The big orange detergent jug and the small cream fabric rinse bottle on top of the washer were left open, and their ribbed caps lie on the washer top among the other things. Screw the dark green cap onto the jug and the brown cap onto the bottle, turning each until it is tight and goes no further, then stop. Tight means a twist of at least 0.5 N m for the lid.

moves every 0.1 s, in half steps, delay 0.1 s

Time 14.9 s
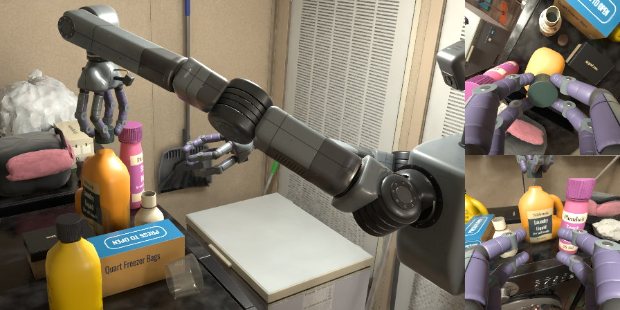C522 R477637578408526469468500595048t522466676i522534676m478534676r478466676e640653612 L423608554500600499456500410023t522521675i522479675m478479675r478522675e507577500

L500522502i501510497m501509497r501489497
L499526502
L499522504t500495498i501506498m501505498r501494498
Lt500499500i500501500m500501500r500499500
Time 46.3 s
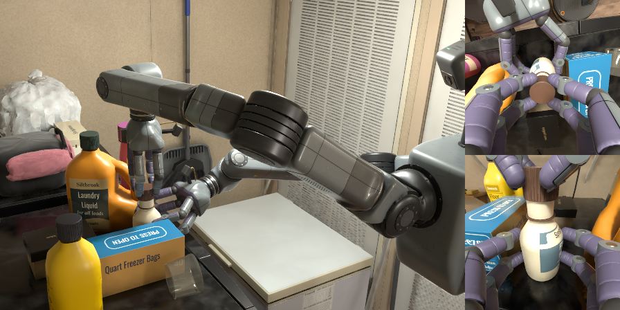C522 R454663534427526437435500576059t523459675i522538675m478537675r478459675e610644586 L452637532500600500535500406015t522517675i522483675m478482675r478517675e518569449

L502502500
L500510502i500505498m500505498
L500516502r500495498
L500520500t500497499
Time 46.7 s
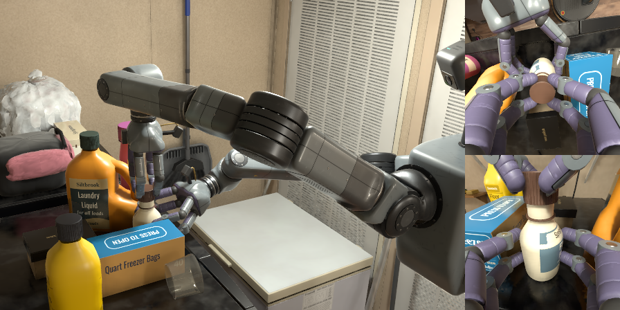C522 R454663534427526437435500576059t523459675i522538675m478537675r478459675e610644586 L452639532500600500535500406015t522517675i522483675m478482675r478517675e518570449

L500516500500514500500
L500508500500554500500
L500502500500588500500
L500502500500600500500t500496499i500506498m500506498r500494498
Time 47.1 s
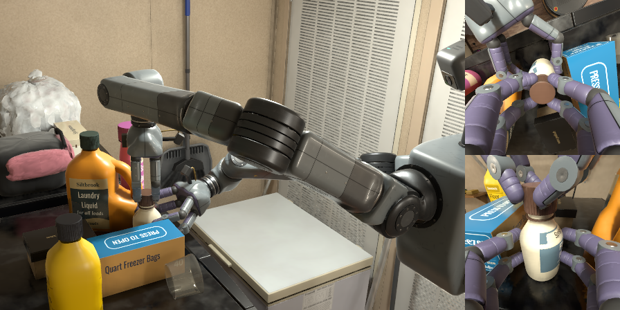C522 R454663534427526437435500576059t523459675i522538675m478537675r478459675e610644586 L452640532500600500498500400014t522517675i522483675m478483674r478517675e516573447

L500502500500602500500
L500502500500600500500
L500502500498600500500m500505499
L500502500498600500500t500497499i500505499m500504499r500495499
